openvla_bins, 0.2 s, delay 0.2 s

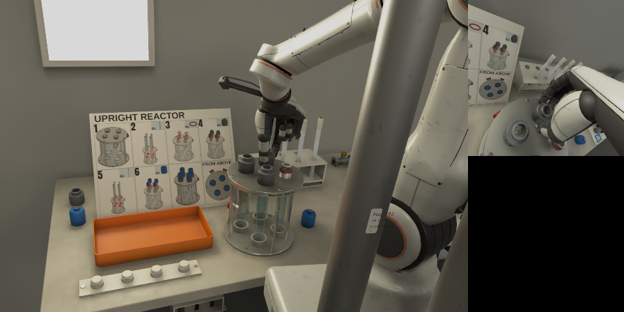R 88 -6 1019, -8 90 43, 33 -38 86, 31, tips 21 41 176, 34 94 178, 8 93 177, -14 57 86, -30 57 78. Base. Camera 642, 7 -90 -42

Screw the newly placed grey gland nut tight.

128 128 128 123 193 159 32 128 128 128 128 128 128 128 128 128 128 128 126 128 129 126 128 128 128
